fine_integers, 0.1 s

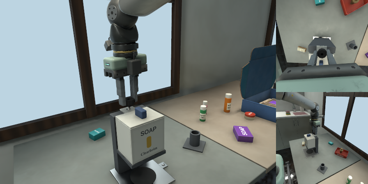R 474 112 230, 0 0 -100, 14 -99 0, 31. Camera 38 348 413, 81 -50 -31, -54 -84 -4
47391,11157,22992,31291,2252,17,3062

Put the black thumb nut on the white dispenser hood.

47393,11159,22192,31271,2391,14,0
